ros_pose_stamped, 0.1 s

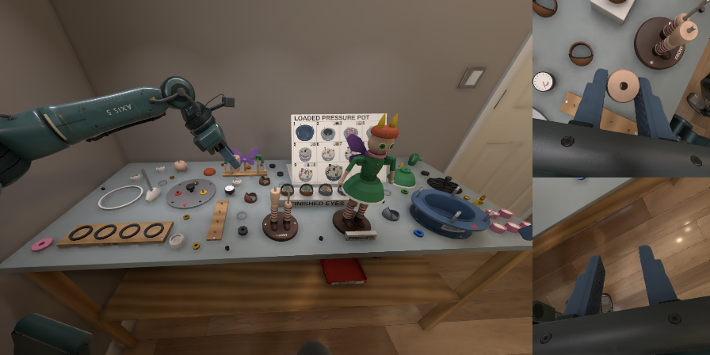R 435 -421 940, 31 1 -95, 1 -100 -1, 35. L 536 210 965, 26 -44 -86, -86 -50 -1, 28. Base. Camera 116 20 1199, 82 19 -54, 22 -97 0
right_pose: {position: {x: 0.4351, y: -0.4212, z: 0.9405}, orientation: {x: -0.988, y: -0.003, z: -0.156, w: 0.005}}
right_gripper: {position: 0.0352}
left_pose: {position: {x: 0.5359, y: 0.2100, z: 0.9647}, orientation: {x: 0.835, y: -0.483, z: 0.231, w: 0.127}}
left_gripper: {position: 0.0276}
base: {forward: 0.0000, left: 0.0000, turn_left: 0.000}

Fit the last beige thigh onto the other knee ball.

right_pose: {position: {x: 0.4351, y: -0.4212, z: 0.9404}, orientation: {x: -0.988, y: -0.003, z: -0.156, w: 0.005}}
left_pose: {position: {x: 0.5185, y: 0.1569, z: 0.9675}, orientation: {x: 0.835, y: -0.483, z: 0.232, w: 0.129}}
left_gripper: {position: 0.0000}
